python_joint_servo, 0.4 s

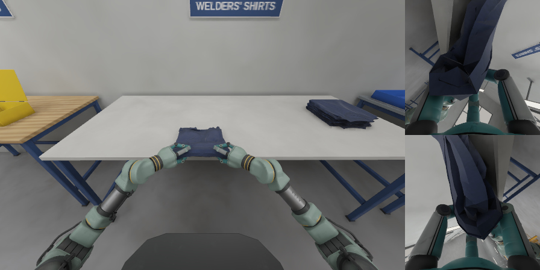R joints 30 31 -32 114 -146 45 59, 591 -66 73, 71 68 -18, -70 63 -34, 8, tips 0 -8 145, 18 11 149, -6 0 146. L joints 28 29 -28 114 -145 47 55, 590 70 72, 71 -68 -18, 69 64 34, 6, tips 0 9 146, 14 -10 148, -6 1 146. Torso joints 265. Base. Head 0 36. Camera 113 0 496, 81 0 -59, 0 -100 0
right.servo_j([0.529, 0.541, -0.558, 1.981, -2.546, 0.782, 1.031])
right.gripper.move(0.008)
right.move_thumb(0.000, -0.008, 0.145)
right.move_index(0.018, 0.011, 0.149)
right.move_middle(-0.006, 0.000, 0.146)
left.servo_j([0.489, 0.506, -0.491, 1.984, -2.534, 0.821, 0.953])
left.gripper.move(0.006)
left.move_thumb(0.000, 0.009, 0.146)
left.move_index(0.014, -0.010, 0.148)
left.move_middle(-0.006, 0.001, 0.146)
torso.move(0.265)
base.move(0.000, 0.000, 0.000)
head.move(0.001, 0.622)

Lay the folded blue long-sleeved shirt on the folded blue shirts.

right.servo_j([0.649, 0.557, -0.554, 2.031, -2.564, 1.021, 1.130])
right.gripper.move(0.014)
right.move_thumb(0.000, 0.009, 0.135)
right.move_index(-0.012, -0.007, 0.128)
right.move_middle(0.019, -0.011, 0.128)
left.servo_j([0.610, 0.522, -0.490, 2.037, -2.581, 1.071, 1.071])
left.gripper.move(0.014)
left.move_thumb(0.000, -0.008, 0.135)
left.move_index(-0.014, 0.008, 0.128)
left.move_middle(0.019, 0.011, 0.128)
head.move(0.002, 0.622)
